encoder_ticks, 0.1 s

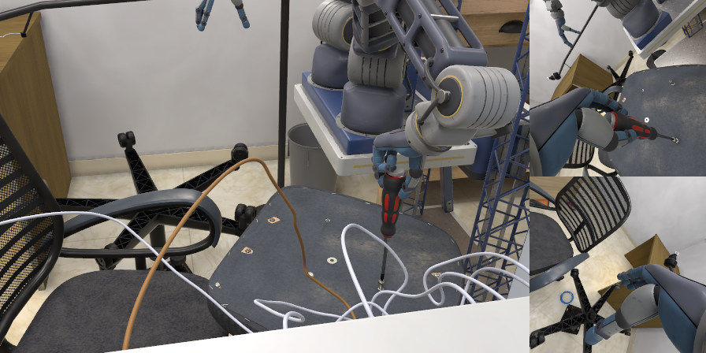R joints -19 -14 11 132 -29 32 50, 521 8 951, 0 0 -100, 100 0 0, 81, tips 13 -10 103, 18 89 104, 3 90 105, -11 90 102. L joints 60 44 -32 75 -146 -106 13, 336 579 862, 3 -4 -100, -31 95 -5, 21, tips 12 -20 104, 20 -53 105, 5 -55 105, -8 -36 47. Torso joints 359. Camera 651 1224 1289, -16 -84 -51, -98 18 1
1837,1890,2168,3548,1723,2413,2616,81,13,-10,103,18,89,104,3,90,105,-11,90,102,2736,2549,1679,2903,382,841,2196,21,12,-20,104,20,-53,105,5,-55,105,-8,-36,47,359

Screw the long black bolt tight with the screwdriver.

1837,1890,2168,3547,1723,2413,2616,81,13,-10,103,18,89,104,3,90,105,-11,90,102,2735,2550,1680,2901,377,841,2189,6,13,-42,97,19,-48,104,5,-39,98,-8,-36,47,359
